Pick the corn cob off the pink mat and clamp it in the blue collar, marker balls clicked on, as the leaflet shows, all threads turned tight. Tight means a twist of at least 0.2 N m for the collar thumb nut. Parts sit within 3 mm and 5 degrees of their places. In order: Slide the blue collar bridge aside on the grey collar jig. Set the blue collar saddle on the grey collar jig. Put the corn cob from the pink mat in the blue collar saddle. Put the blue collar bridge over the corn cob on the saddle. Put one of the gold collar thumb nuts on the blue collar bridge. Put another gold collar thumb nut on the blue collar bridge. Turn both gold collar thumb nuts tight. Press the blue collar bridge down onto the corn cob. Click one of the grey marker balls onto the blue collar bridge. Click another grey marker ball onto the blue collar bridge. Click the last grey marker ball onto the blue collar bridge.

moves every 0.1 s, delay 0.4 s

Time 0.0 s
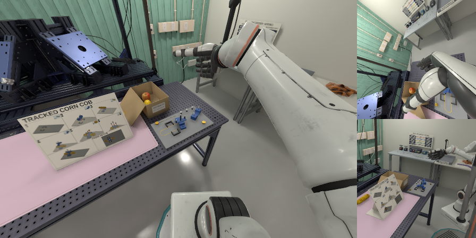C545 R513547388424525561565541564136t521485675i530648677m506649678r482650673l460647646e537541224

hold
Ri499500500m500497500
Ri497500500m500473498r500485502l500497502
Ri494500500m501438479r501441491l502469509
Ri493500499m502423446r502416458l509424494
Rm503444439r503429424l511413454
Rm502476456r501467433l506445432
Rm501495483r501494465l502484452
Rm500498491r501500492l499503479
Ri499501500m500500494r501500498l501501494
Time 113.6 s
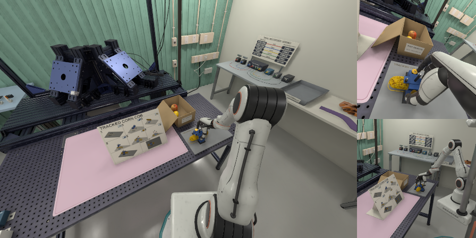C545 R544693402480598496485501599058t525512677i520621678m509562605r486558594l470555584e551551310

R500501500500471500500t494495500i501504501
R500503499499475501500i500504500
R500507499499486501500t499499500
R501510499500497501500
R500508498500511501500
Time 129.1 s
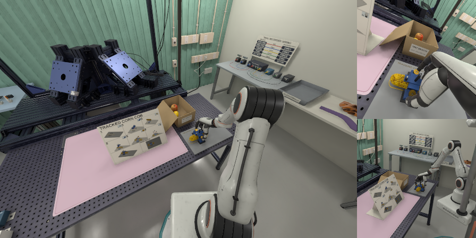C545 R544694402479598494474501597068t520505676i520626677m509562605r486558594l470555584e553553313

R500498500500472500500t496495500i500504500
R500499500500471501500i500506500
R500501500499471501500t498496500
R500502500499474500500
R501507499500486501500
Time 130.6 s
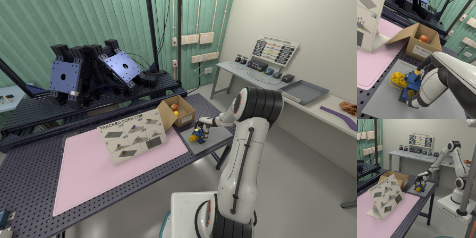C545 R544695402480598492464500593070t517503676i522628678m509562605r486558594l470555584e555555315

R500494500500477500500t498498500i501498500
R500497501500472500500t497495500i501503500
R500499500500471501500t497494500i500505500
R500501500500472501500
R500503499500475501500t499498500
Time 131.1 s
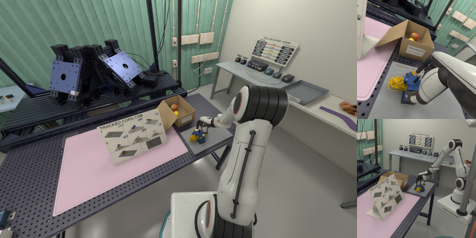C545 R544691402481598495474500596050t525518677i521617678m509562605r486558594l470555584e552550310

R500507499499485501500
R501510499499498500500
R500507498500511500500
R500503498500521501500
R501501498500527500500
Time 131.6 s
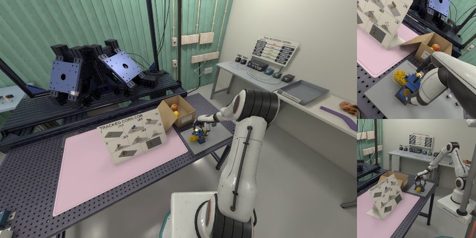C545 R544692402486598486431500572059t522512677i521621678m509562605r486558594l470555584e557559318

R501501498500529499500t505506501i498495501
R500500497501529499500t507509501i498492501
R499498497501527499500t508512501i499490501
R500493497500518499500t507513501i500490501
R500489499500506499500t504512500i501491500
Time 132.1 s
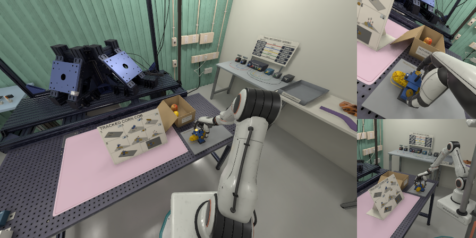C545 R544694402481598490455501589070t516504676i522628677m509562605r486558594l470555584e556557316

R499490501500490500500i501492500
R499494500500477500500t498500500i501498500
R500498500500472500500t496495500i500504500
R500499500500472500500t497494500i500505500
R501500499500482501500t498496500i500504500
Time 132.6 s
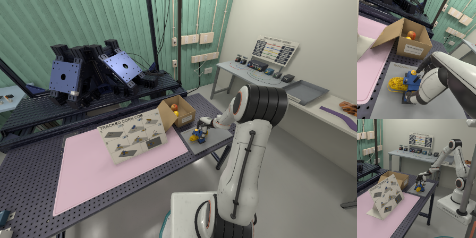C545 R544692402480598496483500598052t525516677i521617678m509562605r486558594l470555584e551550309

hold
hold
R500499499500500500500
hold
hold
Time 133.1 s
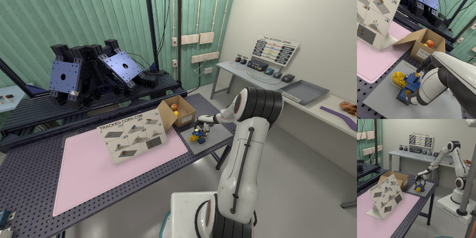C545 R544691402483598488445500583058t522512677i521621678m509562605r486558594l470555584e555556315

R500500500500488500500
R500502500501478500500
R500507500500485500500
R500510499500497500500
R500507498500511501500
R501503498500521501500
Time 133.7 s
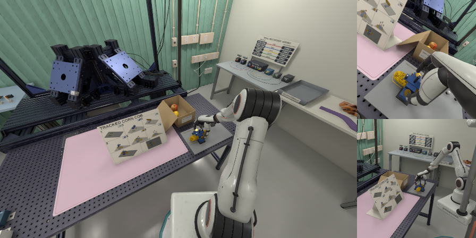C545 R544691402485598487435500576058t521512677i521621678m509562605r486558594l470555584e556557317

R501500498500526500500i499498499
R501500498500529499500t505504500
R500500497500530499500t508507501i498492500
R499498497500527499500t509510501i499490500
R499493498501517499500t508512501i499490500
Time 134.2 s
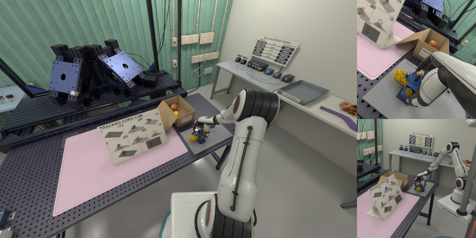C545 R544694402483598488444500583066t516507676i523627678m509562605r486558594l470555584e557559318

R499489499501505499500t505511500i500491500
R499490500500490500500t502509500i501493500
R499494500500478500500t499501500i501498501
R500498500500472500500t497496500i501503501
R500499500500470500500t496495500i500505500
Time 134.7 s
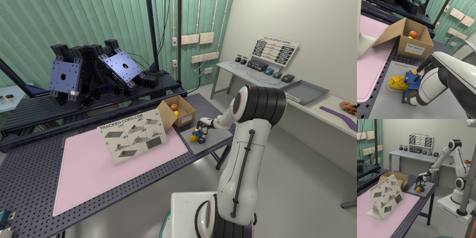C545 R545693402480598496483500599058t525512677i520621677m509562605r486558594l470555584e552551310

R500500500500471500500t497496500i500504500
R500502500500475501500
R500507499499486501500
R501511498499498501500
R500507498500511501500
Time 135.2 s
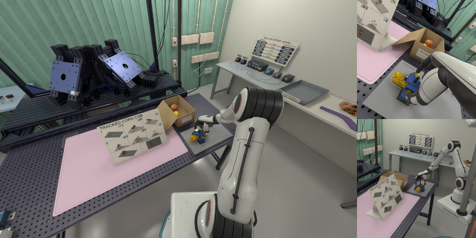C545 R544691402484598489442500582057t522513677i521620678m509562605r486558594l470555584e555555315

R501503498501521500500
R501500498501527500500i500497500
R501500498500529500500t505504501
R501499498500529499500t507508501i498491500
R500498497500527499500t508511501i498489500
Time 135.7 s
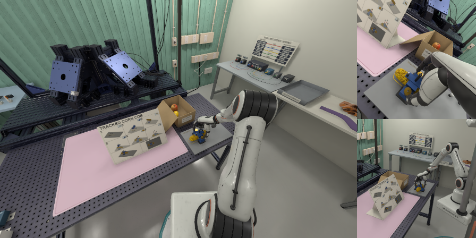C545 R544695402484598487437500577063t518509676i522624678m509562605r486558594l470555584e557560319

R499493497500518499500t509513501i499488500
R499489499500506499500t506512500
R499490501501490500500t502508500i501492500
R499494500501477500500t499503500
R500498500500472500500t496496500i500503500
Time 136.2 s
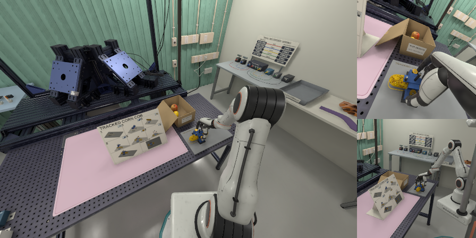C545 R544694402480598495480500598063t522509677i520624678m509562605r486558594l470555584e552552312

R500499500499471500500t495494500i500506501
R500501500499471500500t497495500
R500502500500475501500
R500507499500485501500
R501510498500497501500
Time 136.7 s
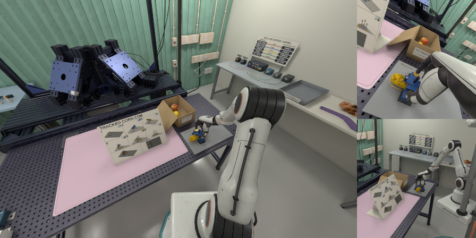C545 R544691402483598491452500588053t523515677i521617678m509562605r486558594l470555584e554553313

R500508498500511501500
R501503498500522500500i500499499
R501500498500527500500i500497499
R501499498500529500500t505505500i499494499
R501499498500529499500t508508501i498491500
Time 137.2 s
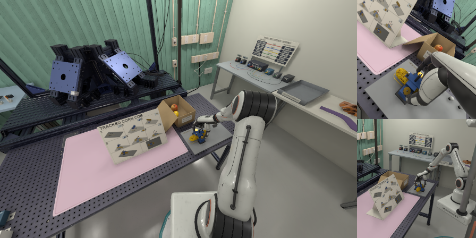C545 R544694402485598486430500572062t521510677i521623679m509562605r486558594l470555584e557561320

R501498498500527499500t510510501i497488500
R498494497500518500500t511512501i499490501
R498489498t507512501i500491501
R499489500501491499500t503509500i501494501
R499494501501477499500t499501500i501497500
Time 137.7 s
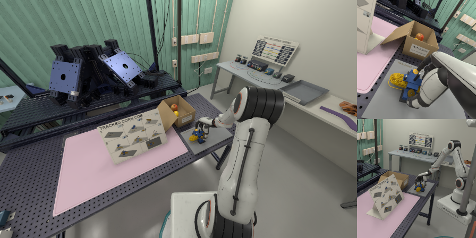C545 R545695402480598494472500596069t516504676i521626677m509562605r486558594l470555584e554554313

R500498501500471500500t496496500i501504500
R500499500499472500500t496494500i501505500
R501500499499483501500t497496500i500505500
R501500498500494501500
Ri500501500
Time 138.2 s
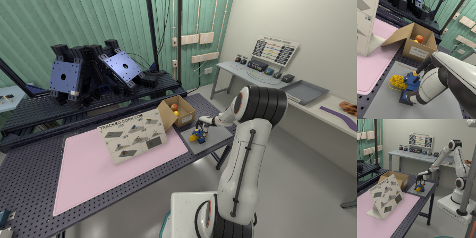C545 R544691402482598493462500592051t525516677i521616678m509562605r486558594l470555584e553552311

hold
R500499500500498500500
R498499501500490500500
R497500501499483500500
R499505501499487500500
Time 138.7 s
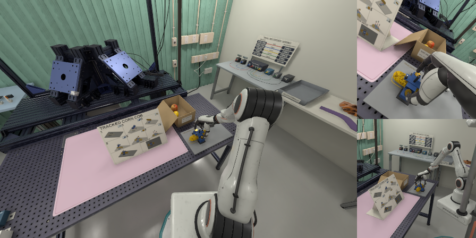C545 R544691402483598489443500582058t522512677i521621678m509562605r486558594l470555584e556556315

R500509499500498500500
R500507498500511500500
R500503498500521500500
R500502498500527500500
R501502497501530500500t508504501i498496500
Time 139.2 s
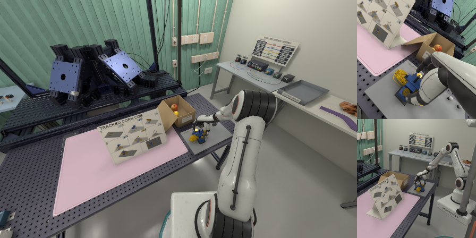C545 R544693402486598485430501571059t521511677i521621678m509562605r486558594l470555584e557560319

R499502495501530500500t512505501
R497501494500527500500t513506501i499495500
R496496496500518500500t516508501i500499500
R496491498500507499500t514512501i500501500m499500501
R497491501501492499500t508510500
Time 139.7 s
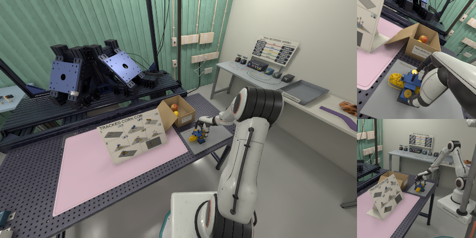C545 R545693403481598492464501593064t513507676i521623678m509562604r486558594l470555584e554555314

R499494501500478500500t497500500
R501497501500472501500t493497500
R501499500500471501500t493496500
R500501499500472501500m501500500
R500503499499475501500
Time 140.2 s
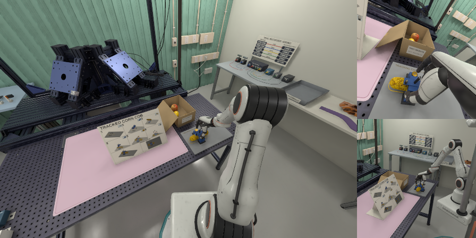C545 R544691402481598494474500596054t529516677i521621678m508562605r486558594l470555584e551550309

R501507499499486500500
R501510498500498500500
R500507498500511501500
R500503498500521501500
R501501498500527500500
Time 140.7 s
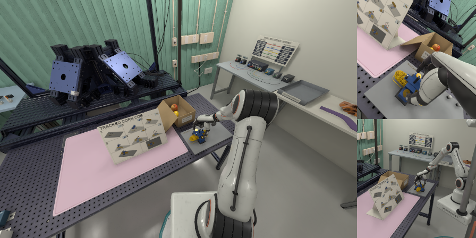C545 R544692402486598485431501572058t522512677i521622678m509562605r486558594l470555584e556559318

R500502497500529500500t507504501i499495500
R498502495500529500500t511505501
R498501495501527499500t512505501i500495500
R496497495501519500500t516506502i500499500
R495492497500507500500t519508502i500501500
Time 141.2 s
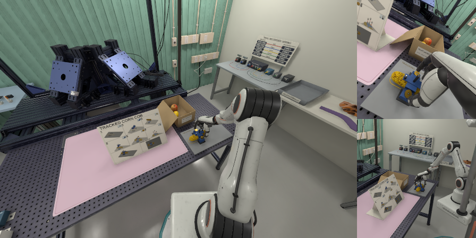C545 R544693403482598490455501589065t512508675i522626678m509562605r486558594l470555584e555556316

R495491501501492500500t516510501
R499494502501479500500t503505500
R501497501500473500500t494498500
R500499500500471501500t492497500
R500500499500472501500t493497500
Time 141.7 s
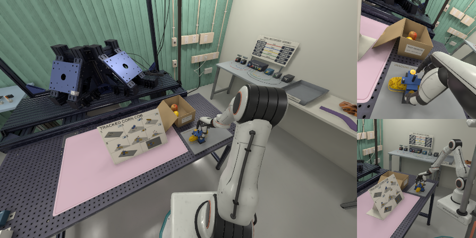C545 R544691402480598495481501598057t527513677i521621678m509562605r486558594l470555584e551550309

R500502499499475501500
R501507499499485501500
R501511499500498500500
R501508498500512500500
R501506497499522500500
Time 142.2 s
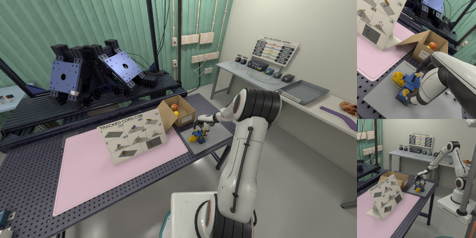C545 R544691402485598487436501577058t522512677i521621678m509562605r486558594l470555584e556557316

R500504497499527500500t504500500i499499500
R499503495499529499500t509501500
R498503494500529499500t513502501i499495500
R497501495500527500500t513504501
R497496495500518500500t515508501i500499500
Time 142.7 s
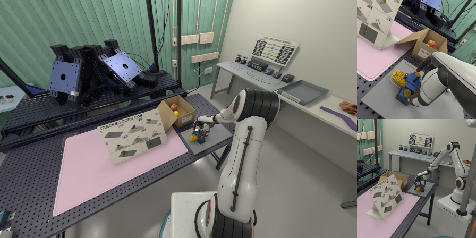C545 R544693403483598489446500584062t513510676i522625678m509562605r486558594l470555584e556558317

R496491498t516511501m499500501
R498491501501492499500t506510500i500501500
R500495501500478500500t497501500
R501498501500472500500t493498500
R500499500499472500500t493497500
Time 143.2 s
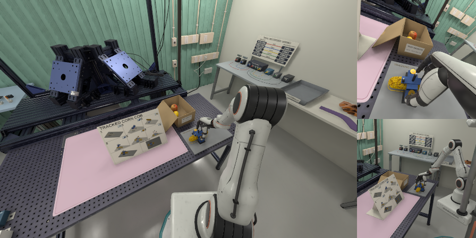C545 R544692402480598496484501599060t526509676i521621678m509562605r486558594l470555584e551551310

R500499498499482501500
R501499498
hold
hold
R500498500t499498500i500502500
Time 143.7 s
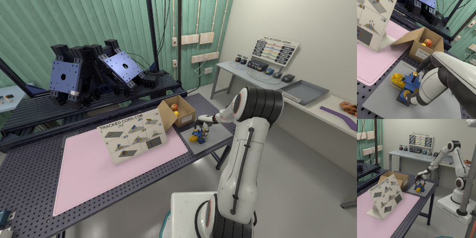C545 R544691402484598488446501584058t522512676i521621678m508562606r486558594l470555584e554555314

R499496502501501499500t499492500i500508500
R498492505502502498500t500489500i500510500
R497489507502502497500
R496489511502503496500
R495491514503504495500
R494495517503504495500
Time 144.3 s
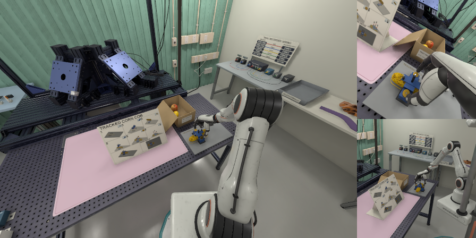C545 R544690403484598488445501584062t521509676i521624678m508562606r486558594l470555584e555555315

R494498518503504495500
R495500516503504495500
R496501512503503496500
R498501507
R499502503502501499500
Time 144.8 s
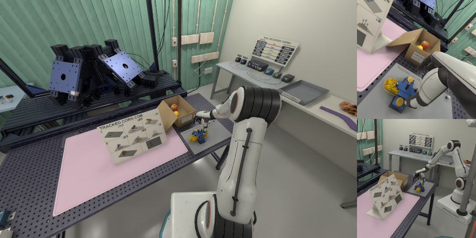C545 R542686410491599493450501587075t521501676i521631678m508562606r486558594l470555584e551553313

hold
hold
hold
hold
hold
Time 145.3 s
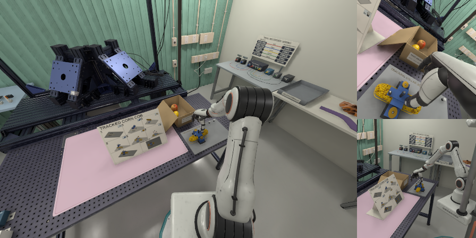C545 R540687417496600497455501589075t521501676i521632678m508562606r486558594l470555584e548554315

R500501500
R500503501
R500504501
R501503500
R502502500
R503502500
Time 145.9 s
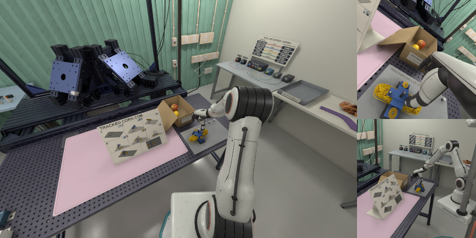C545 R540687417496600498455500589075t521501676i521632678m508562606r486558594l470555584e548554315

R504503500
R504503500
R503503500
hold
Rt498500500
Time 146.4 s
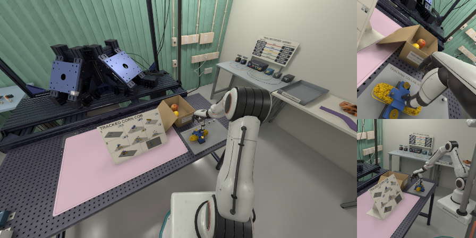C545 R541689417496600498455500589075t521500676i521632678m508562606r486558594l470555584e549556317

hold
Rt497501500
hold
Rt497500500i501502500
R500500499t496498500i500503500
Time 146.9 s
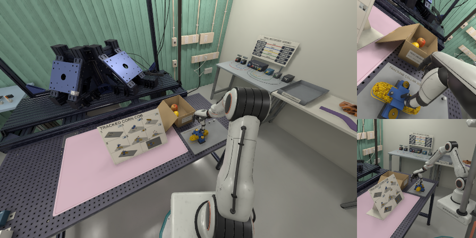C545 R542690418497600497455501589075t523501676i521632678m508562606r486558594l470555584e549556317

R500498498i500502500
R501495494502500501500t498498501
R502493489501502500500
R502495481501504500500t501500500
R502498475501504500500t502501500
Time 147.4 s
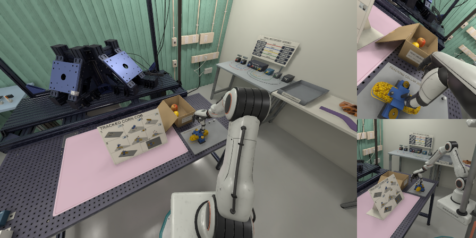C545 R542690418497600497455502589076t521500676i522633678m508562606r486558594l470555584e549556317

R503501473500504500500
R503503476499505500500
R502507482
R500510489500502500500
R500512495
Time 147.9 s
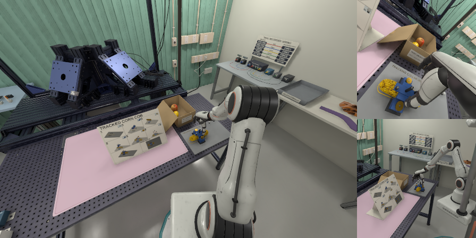C545 R543688410496600499459500591078t520499677i521634678m508562606r486558594l470555584e549551311

R500511497
R501507499
R500504499
R500502499
hold
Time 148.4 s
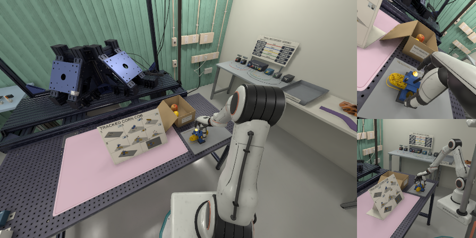C545 R544692402496600499465500594078t521499677i521634678m508562606r486558594l470555584e549550309

hold
hold
Rt500503500i500494500
R500498498499500500500t500509500i500489500
Rt500510500i500489500
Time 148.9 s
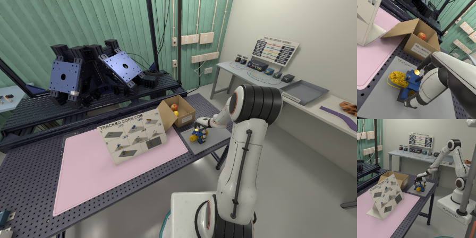C545 R544695402496600499465500594078t521499677i521634678m508562606r486558594l470555584e549551311

Rt500498500i500499500
Rt501506501i501492501m501500498r500500499l501500499
Rt501519501i501480501m501499495r500500496l501501497
Rt501533500i502467499l501501496
R500499499500501500500t502535499i503465498m500500495r500500496l501501496
R500499499500502500500t502535498i503466497m500500495r500500496l501501496
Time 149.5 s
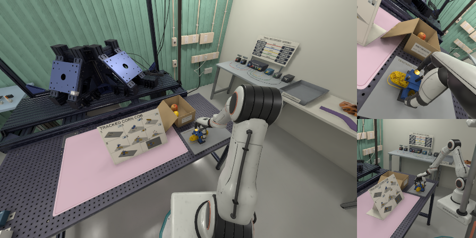C545 R544695402496600498465501594073t521501677i521628678m508562606r486558594l470555584e549551310

R500500498500502500500t501535498i503466497r500501496
Rm500500496r500501496l500501497
Rm500500496r500501496l500501497
R499499499m500500496r500501496l500501497
Rm500500496r500501496l500501497
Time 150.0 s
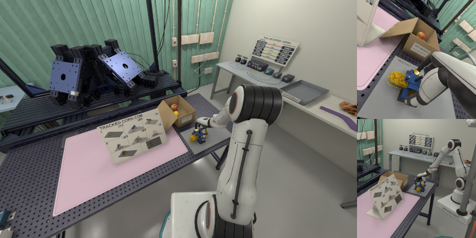C545 R544695402496600498467501594068t521504677i521625678m509562598r486558588l470557579e549550310

Rm500501497r500501497l500501497
Rm500501497r499501497
Rm500502498r499502498l500501499
hold
hold
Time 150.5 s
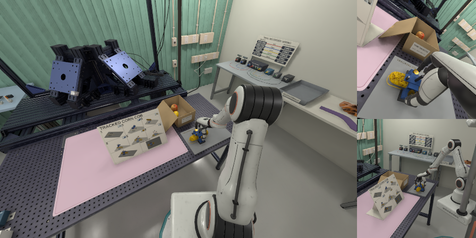C545 R544695402496600498468501595068t521504677i520624678m509562592r486559582l469559574e549550310

hold
Rr500501499
hold
Rr501501499l500499500
hold
hold
Rt501534498
Rl500501500
Rr499500500
Rl501500500
hold
Rl501500500
Rt500534498
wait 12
Ri504467497
hold
hold
R499499499500501500500
R499499498500502500500t500527500i503474499m500501498r500501499l500501499
R499499498500502500500t500533499i503469498m500501499r500500499l500500499
R499500499500502500500t502534499i503468498
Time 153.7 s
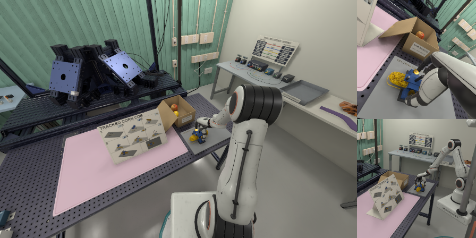C545 R544695402496600498468501595069t520504677i521624678m509564589r486561579l468560572e549550310

Rt502535499m500500501r500500501l500499501
R499499499500500500500t503535499i502468497r500500501l501500501
hold
Rt504534498r499500500
Rt503534499
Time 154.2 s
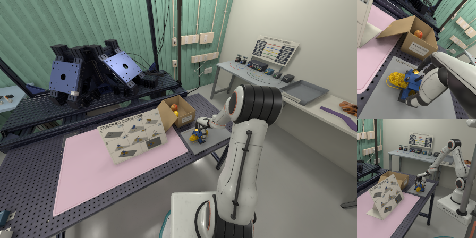C545 R544695402496600498472500596069t518504677i522624678m509565588r486562578l468560571e548550310

R498499499500499500500
hold
Rt503533499i504471498
Rr501500500
hold
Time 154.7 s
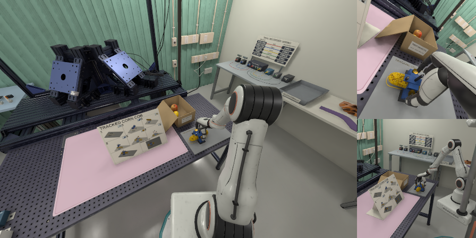C545 R544695402496600498473501596067t519505677i520622678m509565589r485561579l468560572e548550310

hold
hold
R497500499r499500500
hold
Ri503472498
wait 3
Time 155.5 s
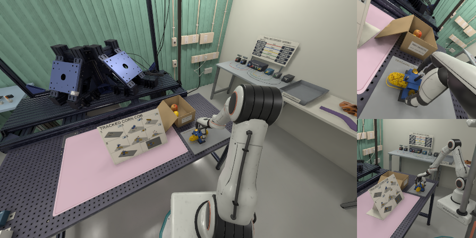C545 R544695402496600498474501596067t520505677i521621678m509565589r486561579l468560572e548550310

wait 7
Rr501500500
hold
hold
hold
Rr499500500
hold
hold
hold
hold
hold
hold
R498500499500500500500
R497501499500502500500t502526500i503478499m500500499r499501498l501500499
R497501499500502500500t503532499i503472498r500500499l500500499
R498501499500502500500t504534499i503471498m500499500
Rl500500501
R498501499t506534499i503470498m500500501
hold
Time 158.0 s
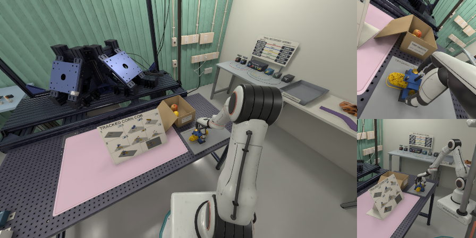C545 R544695402496600498475501597067t519505677i521621678m509565588r486561579l468560572e547550309

Rl501500500
Rr499500500
hold
hold
Rt507535498
hold
Rr501500500
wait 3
